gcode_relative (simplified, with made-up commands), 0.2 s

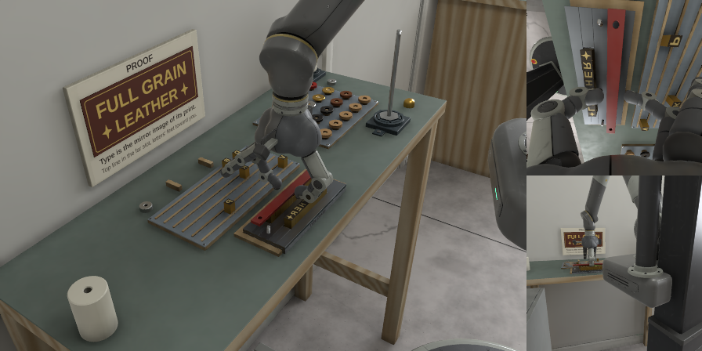R 514 49 39, 2 -1 -100, 94 -35 3, 31, tips 0 -29 158, 30 124 157, 0 26 160, -30 124 157. Base. Camera 333 833 631, 23 -79 -57, -97 -26 -3

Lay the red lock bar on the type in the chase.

G91 G1 X0.0 Y0.1 Z9.0
M100 (index) 0.0 1.0 -0.8
